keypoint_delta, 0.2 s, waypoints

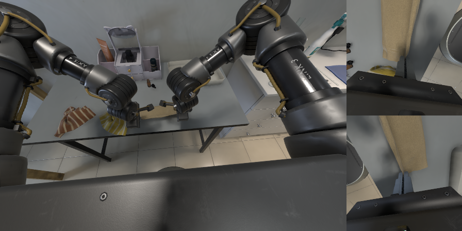R 35 519 340, -4 94 35, -9 -35 93, 2. L -179 520 304, -3 94 35, 9 35 -93, 3. Base. Head -5 58. Camera 558, 0 85 53, 100 0 0

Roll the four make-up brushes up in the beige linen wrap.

R500514496500497508500500500 L501514495498497508499500500 E500500
